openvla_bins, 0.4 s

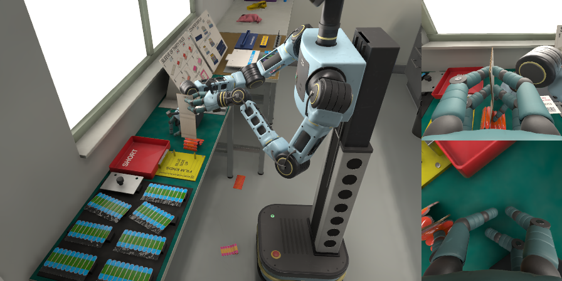R -146 -27 1479, -25 85 46, -63 -51 59, 12, tips 18 2 126, 19 30 131, -19 -4 121, -19 -89 117. L -86 -148 1301, -91 6 42, 31 -58 75, 0, tips 19 6 129, 19 -5 129, -19 -4 130, -19 7 129. Base. Camera 1675, -3 -80 -60

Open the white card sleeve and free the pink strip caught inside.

128 128 128 128 128 128 26 128 128 128 128 128 128 128 128 128 128 128 128 128 127 128 128 128 128 0 128 128 128 128 128 128 128 128 128 128 128 128 128 128 128
